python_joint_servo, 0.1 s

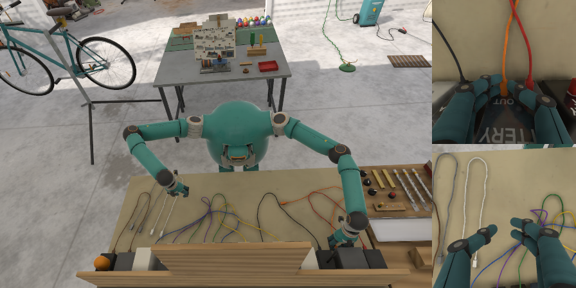R joints 117 92 -99 116 117 -86 -46, 367 -307 993, -22 6 -97, 1 100 6, 22, tips 0 -20 146, 12 19 147, -12 19 146. L joints 93 69 -81 58 104 -77 -87, 611 422 911, 9 -7 -99, 10 99 -6, 7, tips 0 13 145, 12 -11 146, -12 -13 147. Torso joints 450. Base. Camera 974 -5 2038, -67 -9 -74, -3 99 -10
right.servo_j([2.049, 1.605, -1.721, 2.033, 2.046, -1.502, -0.800])
right.gripper.move(0.022)
right.move_thumb(0.000, -0.020, 0.146)
right.move_index(0.012, 0.019, 0.147)
right.move_middle(-0.012, 0.019, 0.146)
left.servo_j([1.626, 1.199, -1.419, 1.011, 1.808, -1.339, -1.520])
left.gripper.move(0.007)
left.move_thumb(0.000, 0.013, 0.145)
left.move_index(0.012, -0.011, 0.146)
left.move_middle(-0.012, -0.013, 0.147)
torso.move(0.450)
base.move(0.000, 0.000, 0.000)

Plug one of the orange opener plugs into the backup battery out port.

right.move_thumb(0.000, -0.019, 0.146)
right.move_index(0.012, 0.018, 0.147)
right.move_middle(-0.012, 0.018, 0.146)
left.servo_j([1.624, 1.200, -1.419, 1.014, 1.807, -1.336, -1.518])
left.gripper.move(0.021)
left.move_thumb(0.000, 0.020, 0.146)
left.move_index(0.012, -0.019, 0.147)
left.move_middle(-0.012, -0.019, 0.147)
